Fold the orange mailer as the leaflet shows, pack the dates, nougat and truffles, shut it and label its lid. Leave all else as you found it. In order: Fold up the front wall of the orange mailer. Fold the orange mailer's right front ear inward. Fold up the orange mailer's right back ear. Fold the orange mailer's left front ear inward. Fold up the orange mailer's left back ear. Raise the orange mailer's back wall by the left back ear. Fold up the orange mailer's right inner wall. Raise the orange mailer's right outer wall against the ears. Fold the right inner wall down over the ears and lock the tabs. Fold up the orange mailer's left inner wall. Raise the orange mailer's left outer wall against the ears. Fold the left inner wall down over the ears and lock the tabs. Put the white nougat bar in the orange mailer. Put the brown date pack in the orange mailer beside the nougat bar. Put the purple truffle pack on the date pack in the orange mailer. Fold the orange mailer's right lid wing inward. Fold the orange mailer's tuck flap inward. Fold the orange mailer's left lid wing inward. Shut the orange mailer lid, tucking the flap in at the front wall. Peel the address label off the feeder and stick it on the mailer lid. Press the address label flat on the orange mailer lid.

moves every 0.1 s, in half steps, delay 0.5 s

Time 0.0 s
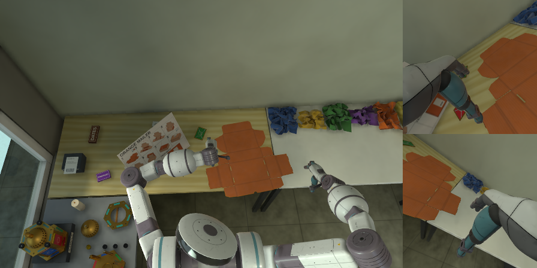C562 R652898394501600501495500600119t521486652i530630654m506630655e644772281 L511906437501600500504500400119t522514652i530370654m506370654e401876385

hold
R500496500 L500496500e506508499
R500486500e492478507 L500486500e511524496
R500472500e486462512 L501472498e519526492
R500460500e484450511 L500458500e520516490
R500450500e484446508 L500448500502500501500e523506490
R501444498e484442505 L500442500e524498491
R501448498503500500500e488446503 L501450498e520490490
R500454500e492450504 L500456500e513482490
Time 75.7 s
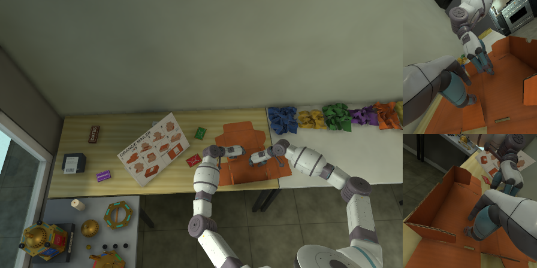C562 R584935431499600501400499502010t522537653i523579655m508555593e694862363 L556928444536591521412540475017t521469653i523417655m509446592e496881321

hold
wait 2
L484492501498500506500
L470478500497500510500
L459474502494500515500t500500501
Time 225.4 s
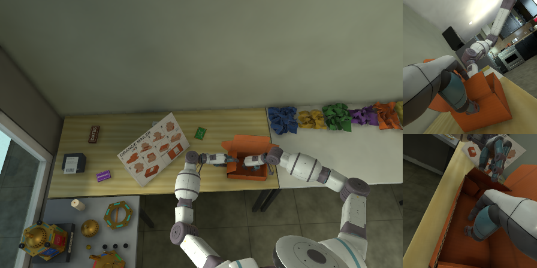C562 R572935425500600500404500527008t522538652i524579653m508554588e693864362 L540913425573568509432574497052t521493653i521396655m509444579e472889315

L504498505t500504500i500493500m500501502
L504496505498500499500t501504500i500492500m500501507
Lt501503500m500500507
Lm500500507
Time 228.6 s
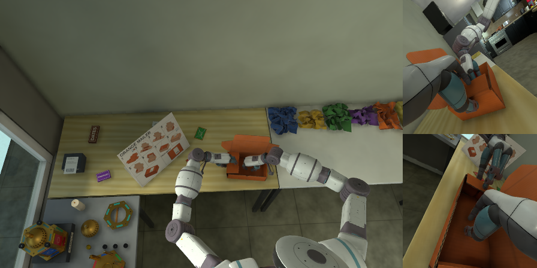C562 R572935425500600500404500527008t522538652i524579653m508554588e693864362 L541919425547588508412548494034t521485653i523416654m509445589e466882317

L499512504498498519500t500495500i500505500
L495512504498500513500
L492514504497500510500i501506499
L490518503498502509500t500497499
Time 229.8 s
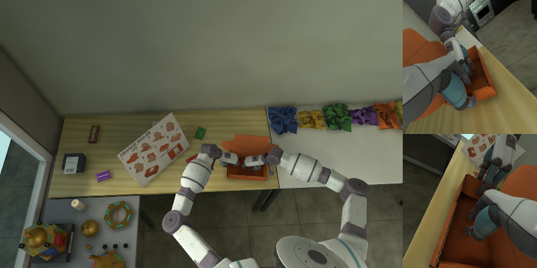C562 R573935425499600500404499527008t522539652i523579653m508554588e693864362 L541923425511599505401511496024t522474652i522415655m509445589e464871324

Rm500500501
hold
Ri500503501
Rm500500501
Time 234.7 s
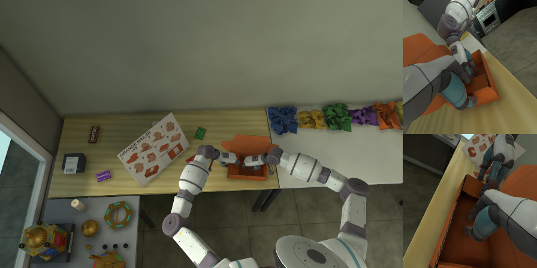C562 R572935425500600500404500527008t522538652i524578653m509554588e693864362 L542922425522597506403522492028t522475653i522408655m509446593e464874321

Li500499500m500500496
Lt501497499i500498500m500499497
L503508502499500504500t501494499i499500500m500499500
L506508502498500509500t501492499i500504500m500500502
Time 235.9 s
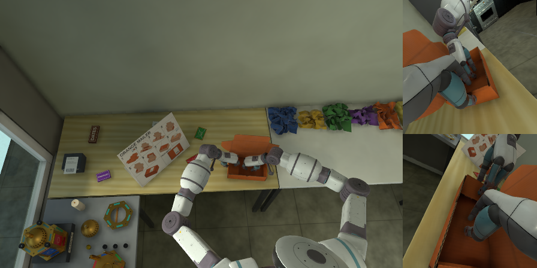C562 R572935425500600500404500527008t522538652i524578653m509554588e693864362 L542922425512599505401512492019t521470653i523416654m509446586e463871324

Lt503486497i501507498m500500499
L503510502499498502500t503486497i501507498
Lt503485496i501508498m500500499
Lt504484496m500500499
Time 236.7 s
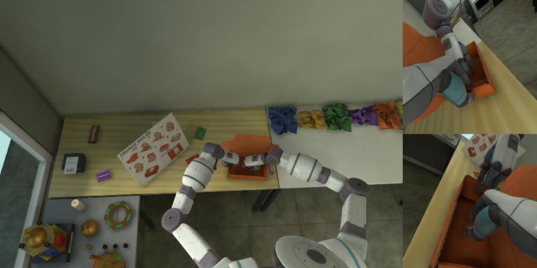C562 R572935425500600500404500527008t522538652i524578653m509554588e693864362 L541924425501600504400501491007t521463652i524424653m509446585e463868326

Lt505481495m500499498
Lt505480494i501507498
R505532496 Li501508497
R505522496 Lt505479493i501509497m500500499
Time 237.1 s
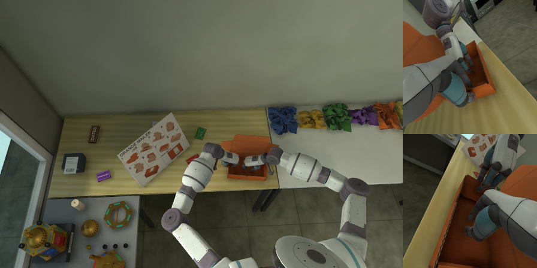C562 R572935425500600500404500527008t522537652i524578653m509554588e693864362 L540924425501600504400501491004t522461652i524427652m509446584e463868326

R508508496498498499500t500502501i500501501 Lt505478493
R514500498t501510498i501492498m500500499 Lt505477492i501510496m500500499
R518492499t502521494i503482495m500501497 L506508502i502512496m500500499
R526490499t502526491i504476491m500500496 Lt505476492i503517494
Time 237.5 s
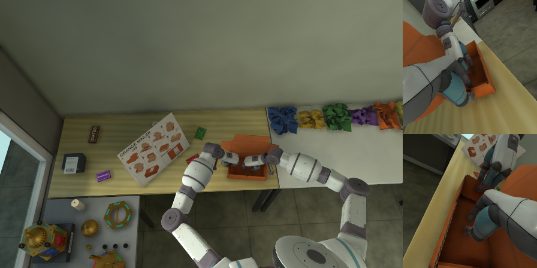C562 R572935425500600500404500527008t522537652i524578653m509554588e693864362 L540924425501600504400501491004t522460652i525428652m509445582e463868326

R530494497t502519493m500500496 L500508500500500500500i503519493m500500499
R532502494t499487504i498512504m500500508 Lt505476491i503521492m500500499
R531506495t499489504m500500509
R520512500t500500501i500500501m500500505
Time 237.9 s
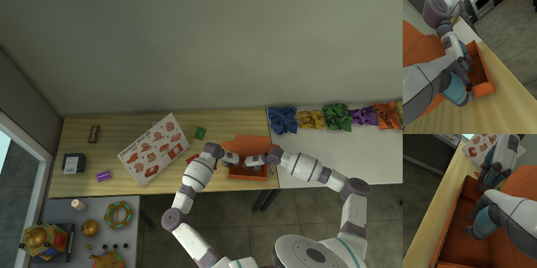C562 R574935425500600500403500526001t522543651i524574653m509554587e695863361 L541924425501600504400502491001t522457651i524426653m509445581e463869326

R507522500t501511497i502489497m500500498e501500498 Lt504482494i502517495m500500499
R500530500t501507498i501492498m500500498 L500508500499500504500t502494498i501506498m500500499
R500532500t499493501i499506501m500500501 L500506500498500506500t500501500i500499500m500500501
R501528498t499485503i498513503m500500503 L502506501500498507500m500500501
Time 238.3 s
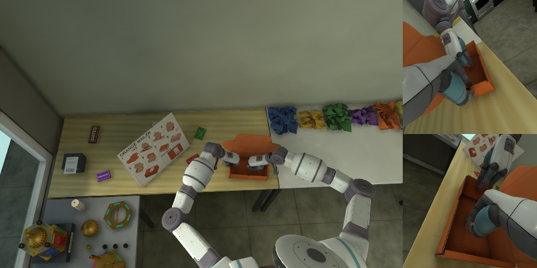C562 R580933424500600500403500526000t522548650i525571652m509554589e700862359 L541924425501600504400502492000t522456651i524426653m509445580e463868326

R501528498t498484503i497515503 L500504503498498509500i500499500
Rt498481504i497517504 L500500503497498518500t501500500
Rt498480504i497518504 L502496504497500528500t501502500i500498500
Rt498480504i497519504 L504494505498500533500t501504500i500497500
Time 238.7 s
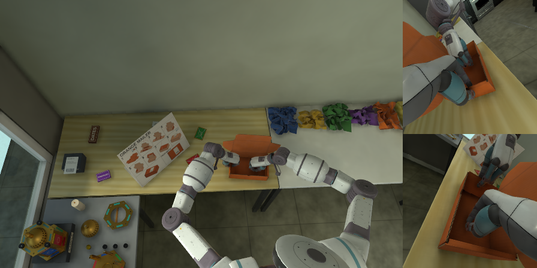C562 R582936424500600500403500526000t523550650i525567652m509554590e700862359 L541923425500600504400500492001t522457652i524425653m509445579e464868327

Rt498480504i497519504 L505492506496498532500t500503500i500498499
Rt498481503i497518503 L505492506496498532500
Rt499482502i498517503 L505492506497500530500
Ri498516503 L504498505497500520500i500503499
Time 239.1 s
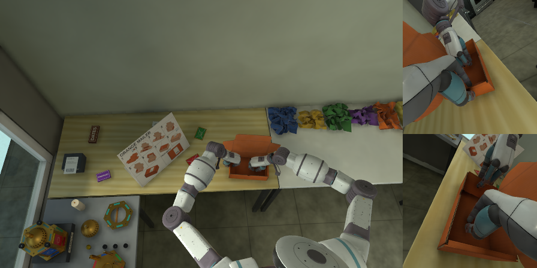C562 R582935424500600500403500526000t522544651i524572652m509554593e700862359 L541923425491600503401491491005t522458652i524422654m509445580e465864330

hold
Rt500503500i499503500 Lt499507501i499496501m499501513
Rt501512499i501495499m500500497 L496504505500500500500i499495502
Rt501515498i501492498 Lt500498500i500500501m500500509
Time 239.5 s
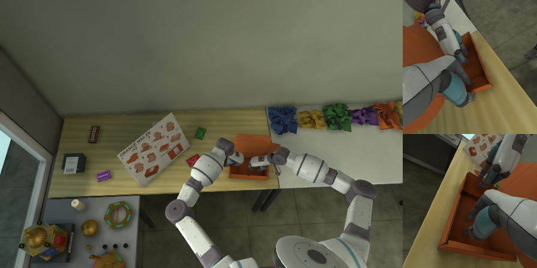C562 R582935424500600500403500526012t521534653i523580654m509554593e700862359 L542921425468595501406468491010t523461652i523417653m509445580e470859337

Rt501512498i501494499 L502502504500500497500t501485497i502512498m500500499
Rt501506499i500499500m500500501 L506502505500498493500t502474493i503523493m500500496
Rt500499500i499504500m500500503 L508500503500498493500t502474491i504527491m500500496
Rt500498500 L510502503500498493500t502477492m500500496
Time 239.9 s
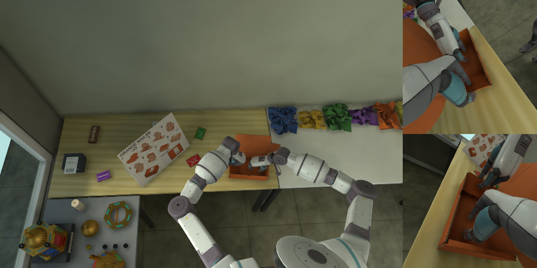C562 R582935424499600500403499526020t521528653i523582655m509554593e700862359 L542920425462593500408462491013t522464652i523416653m509446587e471858338

Ri499505501 L515502504500500490500t503477491i502510497m500500496e497502498
Rt500497501i499506502 L518502503500500490500t503474490m500500496
Ri499507502 Lt504471489m500500496
Rt501497501i499508502 Lt504475491i500501501m500500496
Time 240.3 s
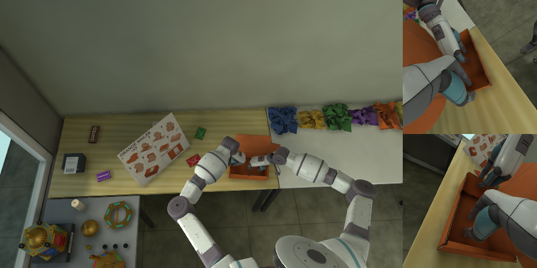C562 R582935424500600500403500526014t521533653i523581654m509554591e700862359 L542920425465594500407465490000t523456651i525428651m509446589e470858337

Ri499509502 Lt503486495i500505499m500499497
Rt501495501i499509501 Lt503484495i501506499
Ri499510501 Lt503483494i501507497
Rt500494501i498510501 L506516505t503482493i501507497
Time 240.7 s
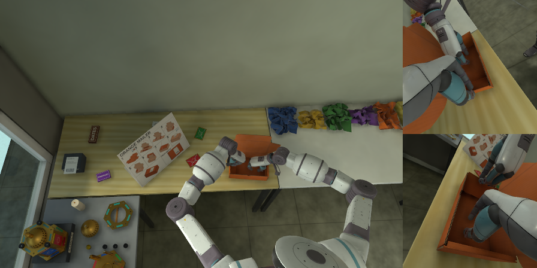C562 R581935424500600500403500526014t521533653i523580654m509554593e700862359 L543918425470595501405470489000t521453651i527437648m509446584e469858337

Rt501493502i498510502 L508520503t504481493i501508497
Ri498511502 L510522503t503479492i501508497
Rt501492502 L510526503t504478491i502509496m500500499
Rt501491501i498512502 L510528503
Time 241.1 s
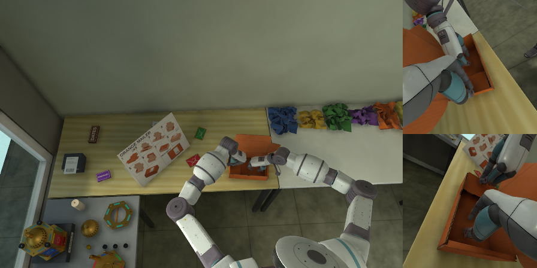C562 R582935424500600500403499526014t521534653i523582654m509554593e700862359 L545918425470595501405470489000t521451651i526436650m509445580e469858337

Rt501490501 L510530503t505476490i502509496m500499499
Ri498513502 L510530503
Rt502490502 Lt505475490
Ri498514502 L508530503498500496500i501506496
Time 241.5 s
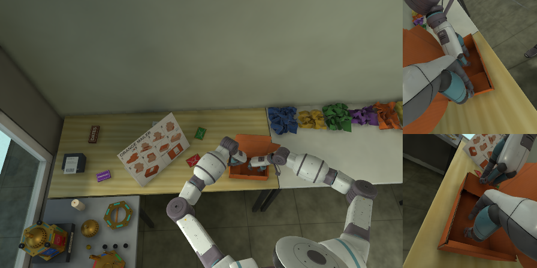C562 R582935424500600500403500526013t521534653i523582654m509554593e700862359 L545918425469595501405470489000t520453652i526438650m509445580e470858337

Ri498514502
Ri498514502 Lt505475490
Li501505497
Lt505476490
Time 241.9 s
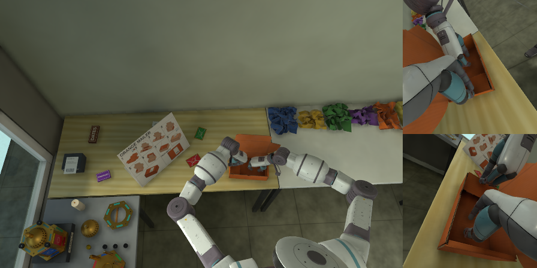C562 R582935424500600501403500526016t521532653i523582654m509554593e700862359 L546918425469595501406469489000t520454652i527440649m509444579e470858338

Rt501495501
Rt501496500
Rt501497500 Li500504498
Ri498511501 Lt504476490
Rt501498501
Rt501499501
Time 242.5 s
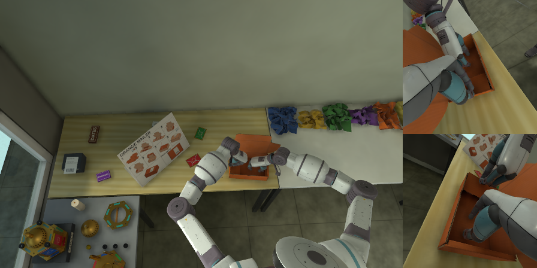C562 R582935424500600501403500526021t522528654i522586655m509554593e700862359 L546918425468595501406469489000t520454652i528440648m509444579e470858338

hold
Rt501500500
Ri499510501
Ri499509501 Lt504477490i501503498
Rt501501500
hold
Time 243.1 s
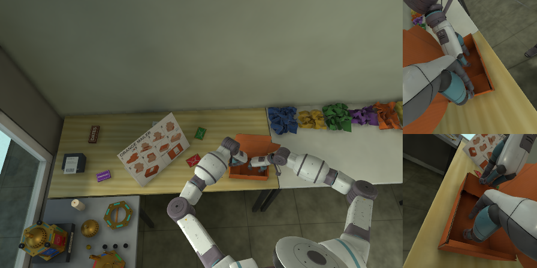C562 R582935424499600501403499526021t522529654i522586655m509554593e700862359 L546918425469595501406469488000t519455651i528440648m509444579e470858338

Rt501502500 L512530504
Rt501503500i499508501 L515532504
L518534503
Rt501504500 L518534503
Ri499507500 Lt505474490
Rt501504499
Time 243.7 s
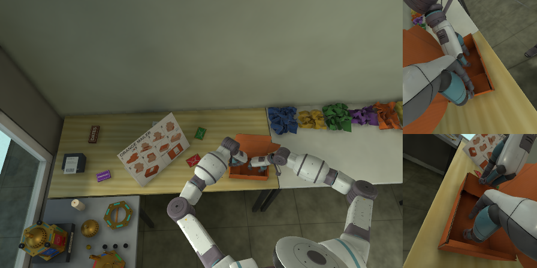C562 R582935424499600501403499526021t522529654i522586655m509554593e700862359 L546918425469595501406469488000t520455651i528440647m509444579e470859338

Rt501505499 Lt505472490
Rt501504499
Rt501509499i501496500m500500499
Rt501515497i502488498m500500496 Lt505471490i499502500
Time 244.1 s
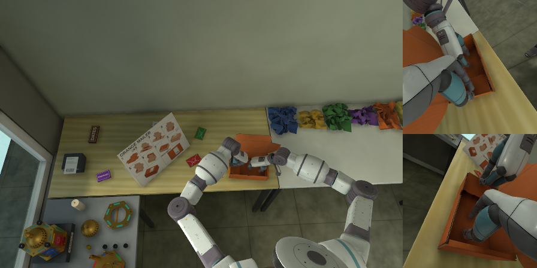C562 R582935424500600501403500526021t521529654i522587655m509554593e700862359 L547919424468595501406468488000t519458651i528442646m509444579e471859338

Rt502523494i503480495
Ri503480495m500500496
Rt499489503i499504502m500500503
Rt498482505i497514505m500500503
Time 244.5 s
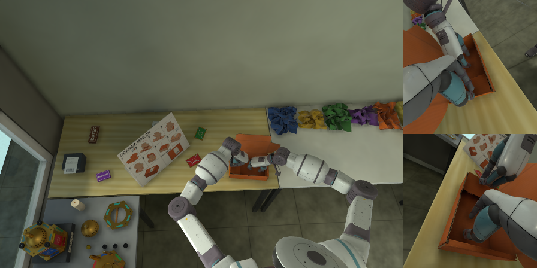C562 R582935424500600500403500526021t521529653i522587654m509554593e700862359 L547919424468595501406468488000t519459652i528443646m509444579e471859338

Rt498478505i497519505 Li501502499
Rt498480504i497518504m500500502
Rt499483503i498517503
Rt499486502i498515502
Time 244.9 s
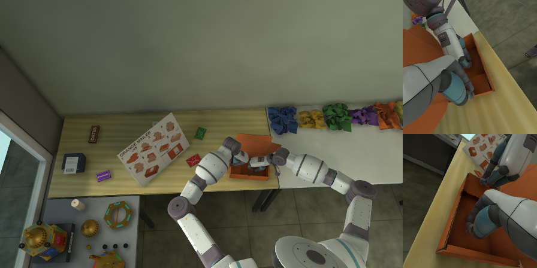C562 R581936424499600501403499526000t523549648i525570650m509554589e700863359 L547918425468595501406468488000t519456651i527443647m509444579e471859338

Ri498513502
Ri498511501
Rt500496500i499508501 Lt506475490
Rt500499500i499506500
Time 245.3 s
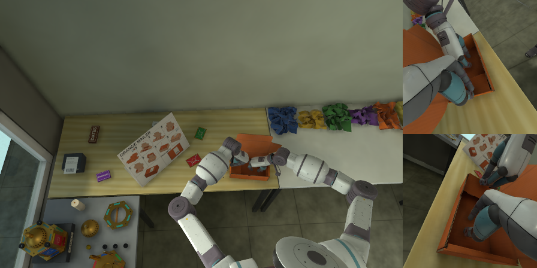C562 R582935424499600501403499526017t521531653i523583655m509554593e700862359 L548918425468595501406469488000t518456651i528443647m509444579e471859338

Rt500501500i500503500 Li500501499
Rt500503500i500502500
Rt500505500i500500501
Rt500506500i500498500
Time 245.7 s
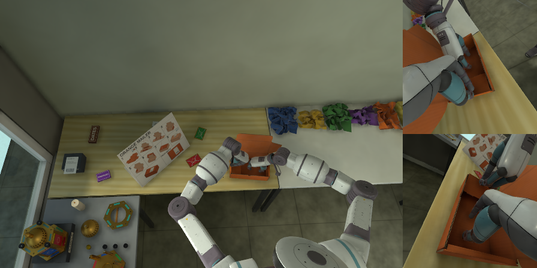C562 R582935424499600501403499526028t521524654i522591656m509554593e700862359 L548918425468595501406469488000t518456651i528443647m509444579e471859338

Rt500508499i500497500
Rt501509499i501496499
Rt501510499i501494500 Li501501499
Rt501511499i501493500 Lt506476490
Rt501512499i501492500 Lt505476490
Rt501510499i501492499
Ri501491499 Lt505477491
Rt501508498i502490498
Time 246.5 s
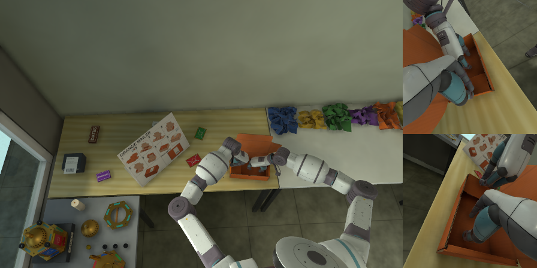C562 R582935424500600501403499526028t521525654i522592655m509554593e700862359 L547918425468595501406469488000t518455651i528442647m509444579e471859338

Ri502489498
Rt500505499i502489498
Rt500501500i502489498
Rt499499500
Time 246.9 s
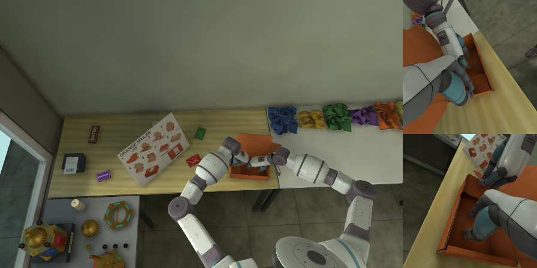C562 R581935424499600501403499526020t521532654i522590656m509554593e700862359 L547918425468595501406469488000t518455651i529442646m509444579e471859338

Rt499497500i502489498
Rt499495501i501489499
Rt499494501
Rt499494502
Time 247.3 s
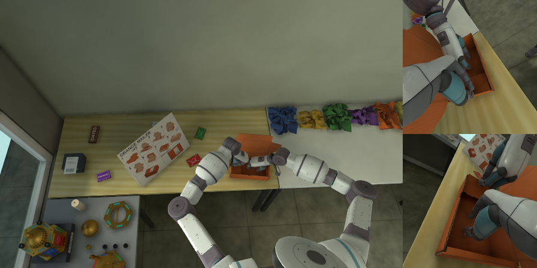C562 R581935424498600501403498526012t522538652i522587655m509554593e700862359 L547918425468595501406469488000t518455651i529442646m509444579e471859338

Rt499493501
Rt499493501 Lt505478491i500501500
Rt499488501i501494498 L506528502t504484494i500497502m500501502
Rt499488501i501495498 L503520502497502498500t503499500i499487506m500501507
Rt500487501i501496498 L502512504t502511502i498479507m500501512
Rt499486502i500498499 L502506504498502499500t502512503i497481506m500501511
Rt499484503i500499500 L496506505499500504500t503514503i497485504m500500507
Rt499485502i500501500 L494506505498500509500i496491502
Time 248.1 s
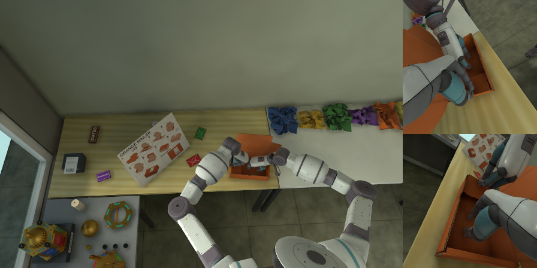C562 R581935424498600501404498526015t521534652i523584655m509554593e700862359 L547918425468595501406469488000t518455650i529441647m509444579e471859338

Rt499486502i500503501 L494508505497500508500t501506501i496491501
Rt499487502i499504501 L494512505t500504500i496491500
Ri499505501 L489516504500500497500t500502499i496492499
Ri499506501 L488518503502500491500t500498499i497496499
